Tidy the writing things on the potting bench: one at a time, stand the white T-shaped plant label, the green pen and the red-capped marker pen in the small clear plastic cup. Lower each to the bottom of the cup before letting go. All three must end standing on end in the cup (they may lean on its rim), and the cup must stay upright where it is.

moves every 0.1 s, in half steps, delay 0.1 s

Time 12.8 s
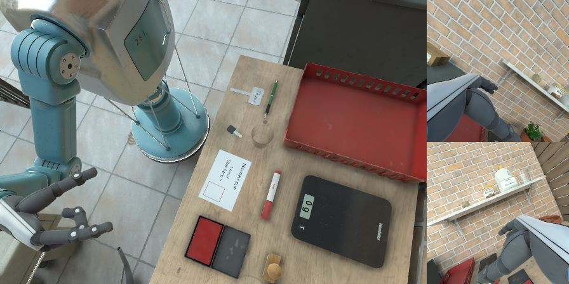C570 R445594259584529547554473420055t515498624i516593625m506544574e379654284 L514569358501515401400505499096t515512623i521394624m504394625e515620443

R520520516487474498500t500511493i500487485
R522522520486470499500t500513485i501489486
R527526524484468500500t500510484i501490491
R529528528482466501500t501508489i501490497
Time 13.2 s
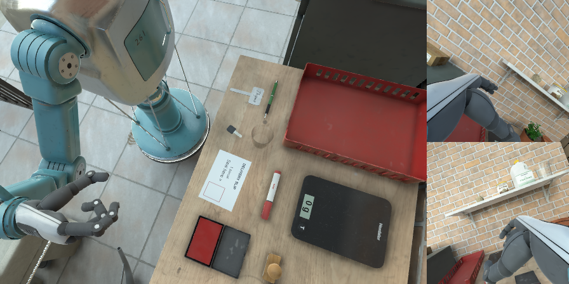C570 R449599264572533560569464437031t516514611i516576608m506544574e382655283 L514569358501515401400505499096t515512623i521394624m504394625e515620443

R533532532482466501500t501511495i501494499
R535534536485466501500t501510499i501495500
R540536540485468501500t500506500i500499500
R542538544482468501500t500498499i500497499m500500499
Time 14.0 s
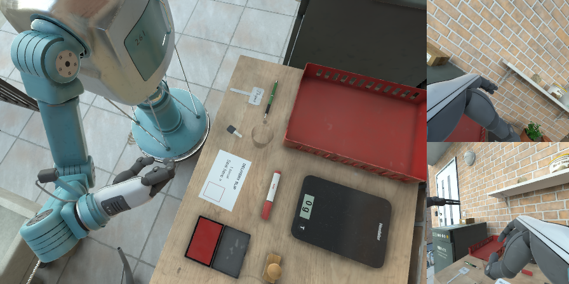C570 R465616283536552577589456488015t517525607i517566608m506543575e391655281 L514569358502515401400505499096t515512623i521394624m504394625e515620443

R551542561483468502500t500500499i500499500
R552544563483468502500t500501499i500497499m500500499
R553544565483468502500t500502500i500499500
R555544568483468502500t500501500i500499499e555500497
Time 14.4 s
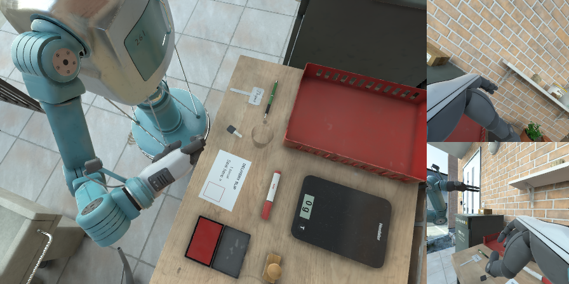C570 R476626297516563576589458516012t517527606i518564607m506543574e400655279 L514569358502515401400505499096t515512623i521394624m504394625e515620443

R555544568483470502500t501502500i500501500e563500503
R556544570481470503500m500500501
R554542571481470503500
R553542569484468504500
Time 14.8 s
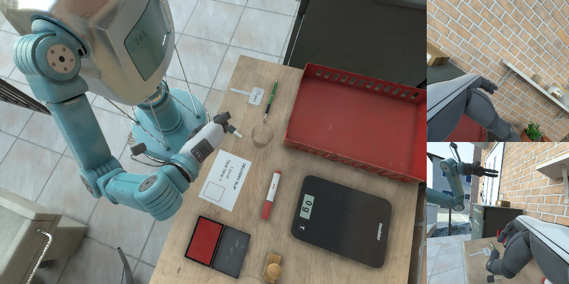C570 R487636312497572569583464542011t518529606i518565607m506543574e414654280 L514569358502515401400505499096t515512623i521394624m504394625e515620443

R553542569484468504500
R551540570481470503500
R548538568481470503500
R546536564481470503500
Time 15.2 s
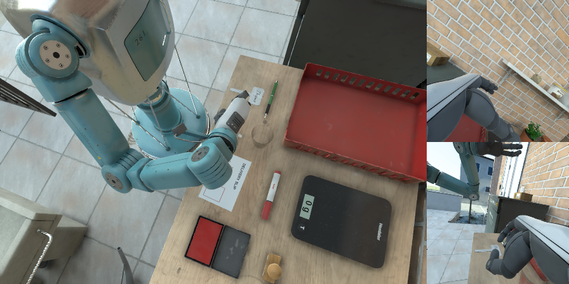C570 R497645326479580556571474565011t518529606i518565607m506543575e431651284 L514569358502515401400505499096t515512623i521394624m504394625e515620443

R543534563481470503500
R541534560481470503500
R537532555481470503500
R534528550481470503500
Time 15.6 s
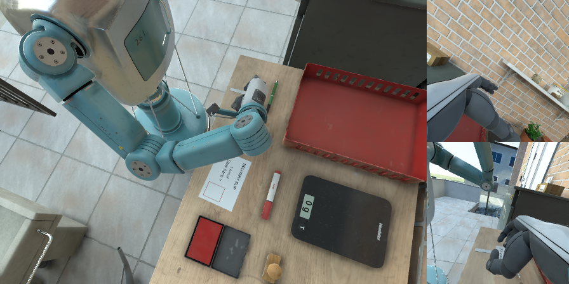C570 R505653338465586538554486583011t518529606i518565607m506543575e447646292 L514569358502515401400505499096t515512623i521394624m504394625e515620443

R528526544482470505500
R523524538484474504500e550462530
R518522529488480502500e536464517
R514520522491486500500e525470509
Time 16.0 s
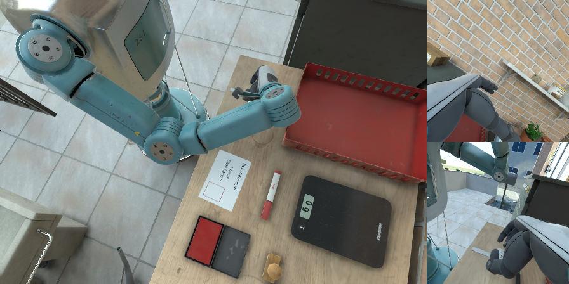C570 R510659346456588520537498593011t518529606i518565607m506543575e458638299 L514569358502515401400505499096t515512623i521394624m504394625e515620443

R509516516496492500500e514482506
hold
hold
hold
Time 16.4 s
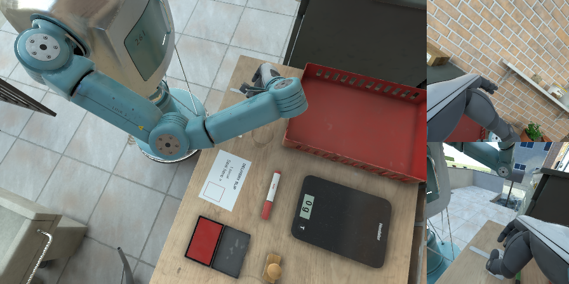C570 R511661348456588516534500594011t518529606i518565607m506543575e460635300 L514569358501515401400505499096t515512623i521394624m504394625e515620443

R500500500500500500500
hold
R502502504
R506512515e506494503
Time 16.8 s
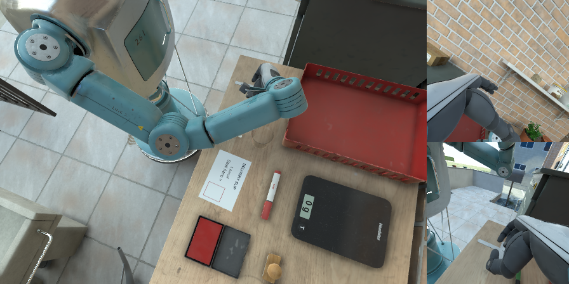C570 R511661348456588516534500594011t518529606i518565607m506543575e460635300 L514569358501515401400505499096t515512623i521394624m504394625e515620443

R509522525e508492507
R511532528500498500500e509498516
R510540527
R507538517
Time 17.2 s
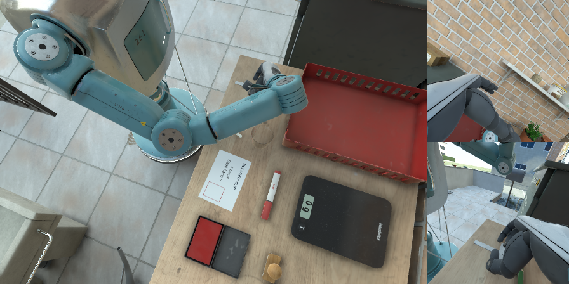C570 R513667353455588516533500595011t518529606i518565607m506543575e462635303 L514569358501515401400505499096t515512623i521394624m504394625e515620443

R502530508499500498500
R501526502
R501520502
R500512500
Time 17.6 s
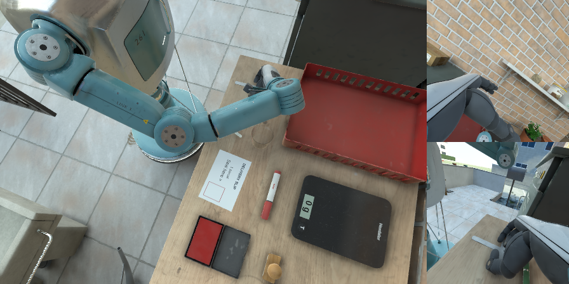C570 R514673354456588515533500595010t518529606i518565607m506543575e462636305 L514569358501515401400505499096t515512623i521394624m504394625e515620443

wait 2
Rt499503501i500497501
Rt499504501i500496501
Ri500495500
Rt500503500i501495500
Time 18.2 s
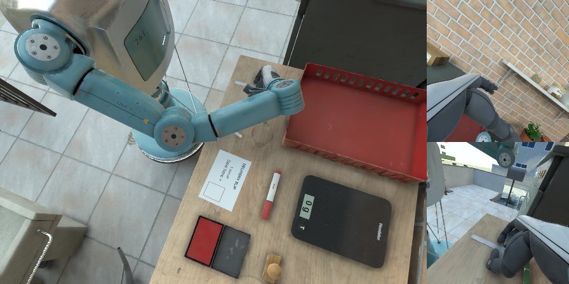C570 R514673355456588515533500595007t518531606i518563608m506543575e462637305 L514569358501515401400505499096t515512623i521394624m504394625e515620443

Ri501495500
Rt500502500i501495500
Rt499503500i500495500
Rt499503500i500495500
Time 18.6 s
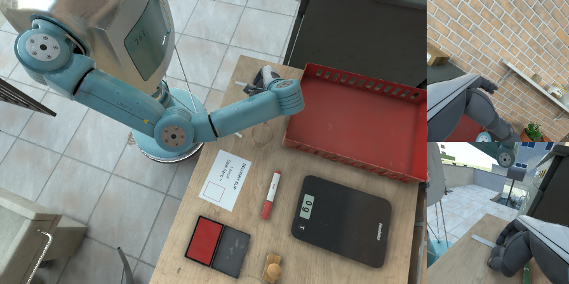C570 R514673354456588515533500595001t518534606i519557608m506543575e462637305 L514569358501515401400505499096t515512623i521394624m504394625e515620443

Rt499499500i500499500
Rt500501498i501498498m500500499
Rt500504497i501496497m500500497
Rt500505497i501495497
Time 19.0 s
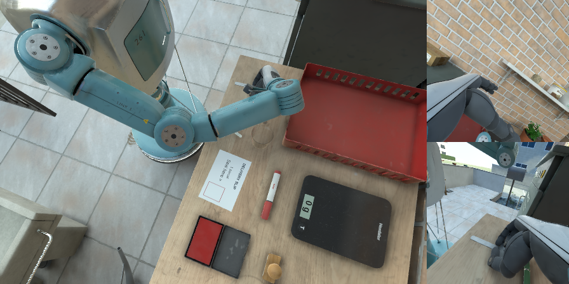C570 R514673355456588515533500595001t518534606i519556607m506543574e462637305 L514569358501515401400505499096t515512623i521394624m504394625e515620443

Rt500505498m500500497
Rm500500497
Rm500500497
hold
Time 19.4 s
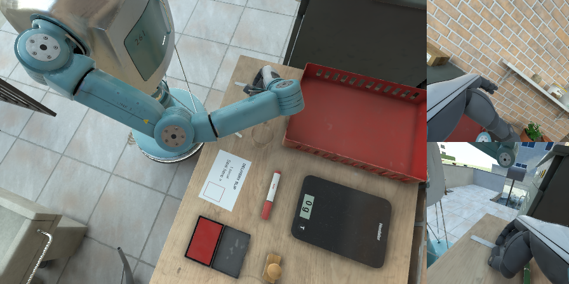C570 R514673354456588515533500595000t518534606i519556608m506543569e462637305 L514569358501515401400505499096t515512623i521394624m504394625e515620443

Rm500500497
R501498497
R503482489497500495500m500500497
R506466477494500489500t499504498i500495498m500500497
R507456467492502481500t500502499i500497499m500501498
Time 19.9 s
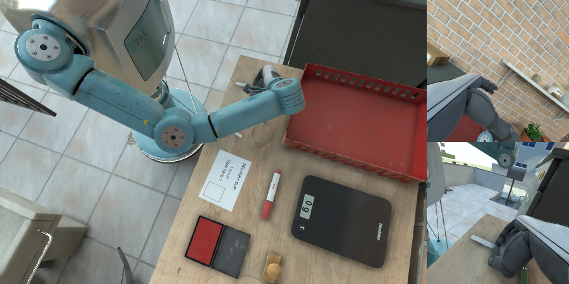C570 R514670352459590513533501595001t518534606i519556608m506544565e462635302 L514569358501515401400505499096t515512623i521394624m504394625e515620443

R510450456489504474500
R514444442486504469500m500500501
R516440432485504467500
R518438427486504466500m500500502
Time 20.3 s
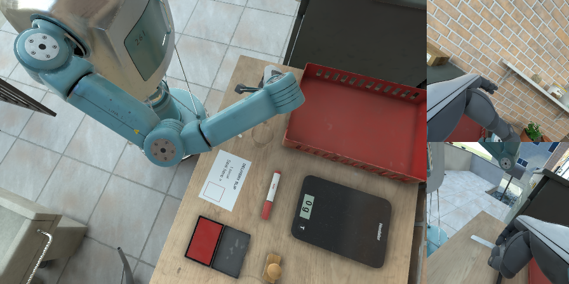C570 R518658340481598505536502593001t518534606i519556608m506544565e458631292 L514569358501515401400505499096t515512623i521394624m504394625e515620443

R518440424486504465500
R517444425486504465500
R516448428486504466500
R514456433485504467500
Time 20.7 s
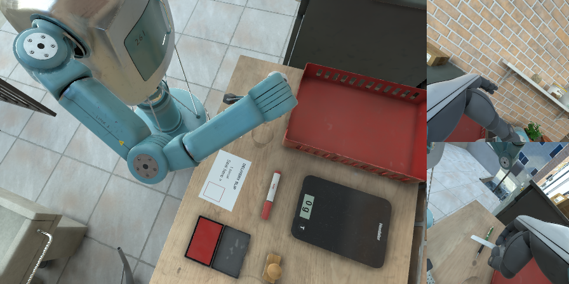C570 R523646323507600495539502592001t518534606i519556608m506544566e452627282 L514569358501515401400505499096t515512623i521394624m504394625e515620443

R513462439484502466500
R509468445486502465500
R506476452486504465500
R505484459486504465500
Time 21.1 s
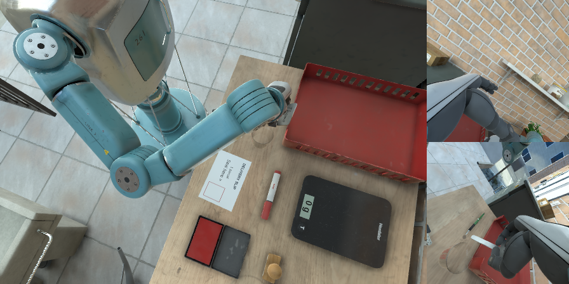C570 R526639311532593483542502591001t518534606i519556608m506544566e445626275 L514569358501515401400505499096t515512623i521394624m504394625e515620443

R503492467486504466500
R501500477488502470500
R500506487491502475500
R500512491494502480500
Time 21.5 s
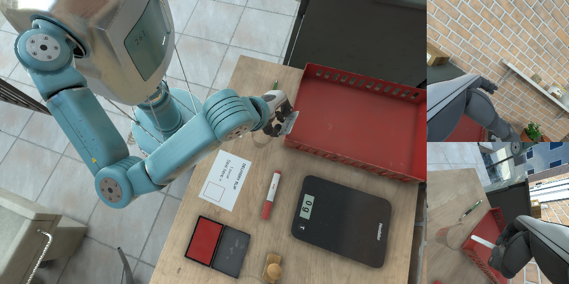C570 R527638305551582475544500590001t518534606i519556608m506544566e436630271 L514569358501515401400505499096t515512623i521394624m504394625e515620443

R499514494495502487500
hold
hold
hold
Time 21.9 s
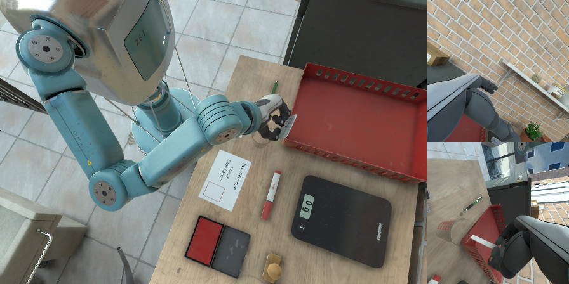C570 R527639304556578472545499589001t518534606i519556608m506544566e433632270 L514569358501515401400505499096t515512623i521394624m504394625e515620443

R496512502
R493524504499498503500
R488536507
R482542509
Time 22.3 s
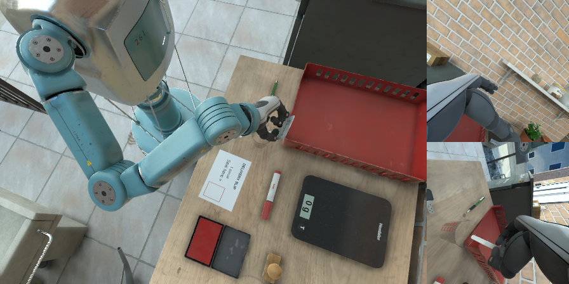C570 R526644305555579473544500590001t518534606i519556608m506544566e431633270 L514569358501515401400505499096t515512623i521394624m504394625e515620443

R481548510
R481548510
R484542509
R486534508
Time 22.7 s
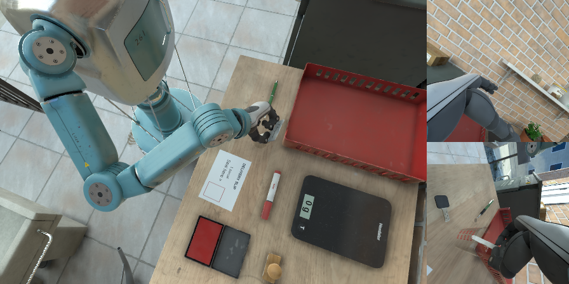C570 R522653307555579473544500590001t518534606i519556608m506544566e426638270 L514569358501515401400505499096t515512623i521394624m504394625e515620443

R490524503
R494516501t500501499i501498499
R498506501i500499500
Rt500499500i500501500
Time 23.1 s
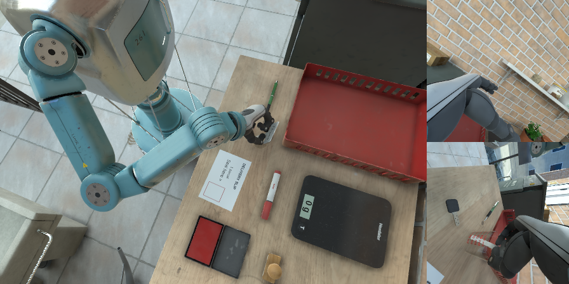C570 R520657308555579473544500590001t518534606i519556608m506544566e424639270 L514569358501515401400505499096t515512623i521394624m504394625e515620443

Rt500498500
Rt500497501i500502500
Rt500497500i499503500
Rt500497500i499505500
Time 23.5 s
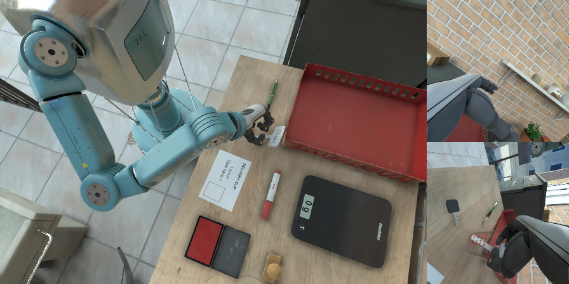C570 R520657308555579473544500590005t518531607i519558608m506544566e424639270 L514569358501515401400505499096t515512623i521394624m504394625e515620443

Rt500497500i499505500
Ri499504500
hold
Ri500502500
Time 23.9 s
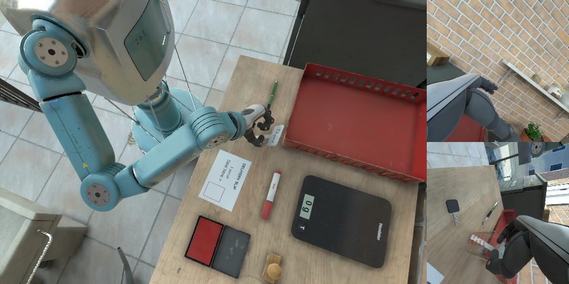C570 R520657308555579473544500590010t518529606i518563608m506544566e424639270 L514569358501515401400505499096t515512623i521394624m504394625e515620443

Ri500501500
hold
Rt499501500m500499508
Rt499503499i500498499m500499506
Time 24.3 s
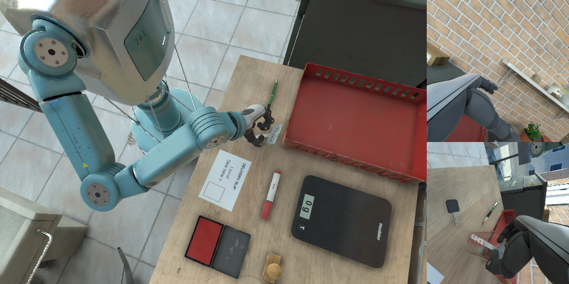C570 R520657308555579473544500590010t518529606i518563608m506544568e424639270 L514569358501515401400505499096t515512623i521394624m504394625e515620443

R498500501m500500503
R493492504t500501500i500499500
R488482507t500498500i499502500m500500501
R487476509505506502500t500497501i499504501m500500502
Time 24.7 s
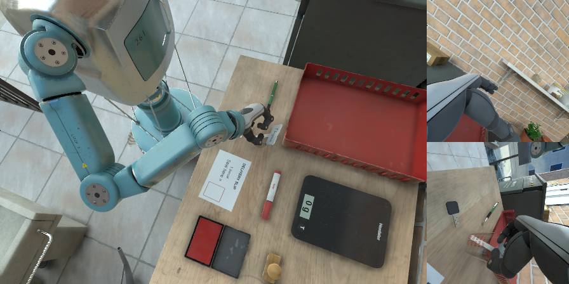C570 R519655308555579473544500590007t517530606i518562607m506543572e423639270 L514569358501515401400505499096t515512623i521394624m504394625e515620443

R486478512512512505500m500500502
R489482513517520507500t500498500i500503500
R491484514521524509500m500500501
R495488516524526510500t500499500
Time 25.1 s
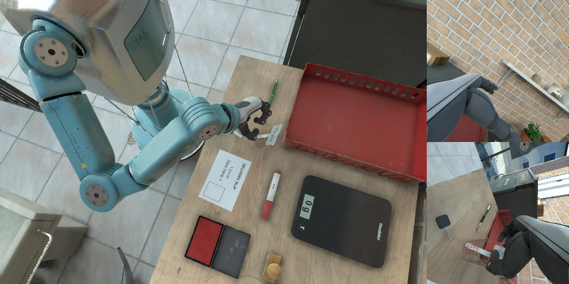C570 R516651311548584475556492582012t517528606i518566607m506543574e424639271 L514569358501515401400505499096t515512623i521394624m504394625e515620443

R496492518524526510500
R496496518524528510500
R497496520524528510500
R500498521525528509500
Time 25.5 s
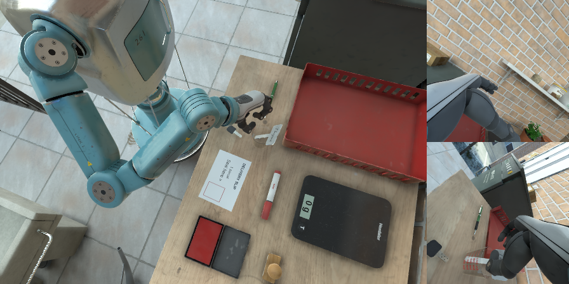C570 R515650316537591483572484567013t517527606i518567607m506543574e427642274 L514569358501515401400505499096t515512623i521394624m504394625e515620443

R501500520523528508500
R502500521523526508500
R504502520524526510500
R506506520524528510500
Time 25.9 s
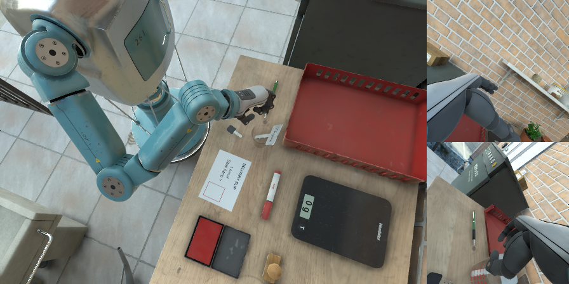C570 R515650320528596493585479548013t517527606i518567607m506543574e430645278 L514569358501515401400505499096t515512623i521394624m504394625e515620443

R509506520524528510500
R509506520525528509500
R510508519525526509500
R511510517524526510500
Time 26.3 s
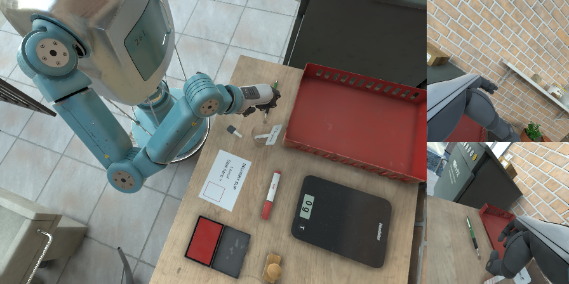C570 R517652325520598506595479525013t517527606i518567607m506543574e433649284 L514569358501515401400505499096t515512623i521394624m504394625e515620443

R513512516523528508500
R513512516523528508500
R513512516524526510500
R514514513524526510500
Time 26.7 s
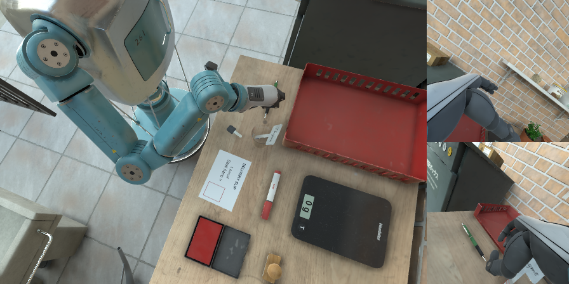C570 R519654329516597520599484502013t517527606i518567607m506543574e435653290 L514569358501515401400505499096t515512623i521394624m504394625e515620443

R513516511524528510500
R513516511524528507500
R512514509524526507500
R510514506521524509500
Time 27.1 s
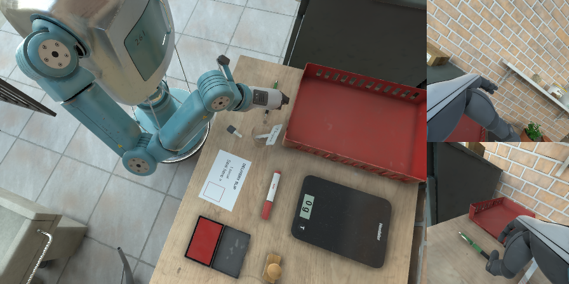C570 R522658332515593534598492479013t517527606i518567607m506543574e436657296 L514569358501515401400505499096t515512623i521394624m504394625e515620443

R509514504517522507500
R507516505514516504500
R505518504509512504500
R504512503505506502500
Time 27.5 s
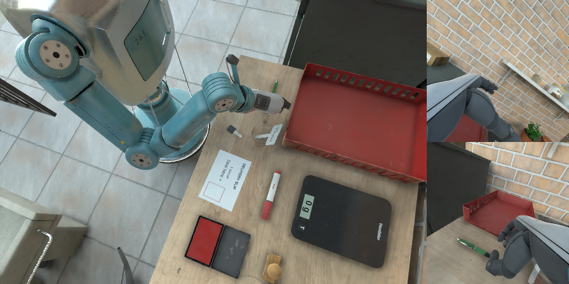C570 R523661333515589542594499466013t517527606i518567607m506543574e436659300 L514569358501515401400505499096t515512623i521394624m504394625e515620443

R501504502
R500500500500500500500
hold
R500502500
R500522504
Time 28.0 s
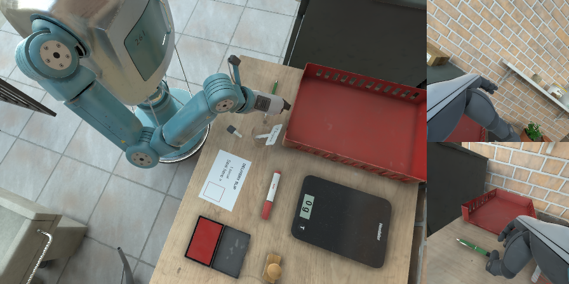C570 R524662334516589543594500466013t517527606i518567607m506543574e436660301 L514569358501515401400505499096t515512623i521394624m504394625e515620443

R502542508
R502546508
R503540505500498500500
R501532502
